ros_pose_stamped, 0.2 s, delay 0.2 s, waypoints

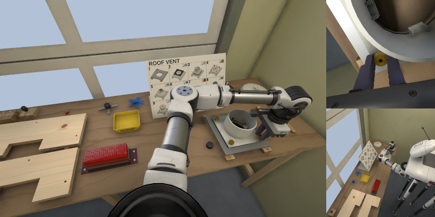R 549 -468 64, 0 0 -100, 100 -6 0, 20. Base. Camera 249 -7 600, 68 -6 -73, -9 -100 0
pose: {position: {x: 0.5490, y: -0.4678, z: 0.0639}, orientation: {x: 0.729, y: 0.684, z: -0.001, w: 0.002}}
gripper: {position: 0.0203}
base: {forward: 0.0000, left: 0.0000, turn_left: 0.000}

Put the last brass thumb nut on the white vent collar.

pose: {position: {x: 0.5497, y: -0.4680, z: 0.0631}, orientation: {x: 0.957, y: 0.292, z: -0.001, w: 0.001}}
gripper: {position: 0.0105}
base: {forward: 0.0001, left: -0.0003, turn_left: 0.000}
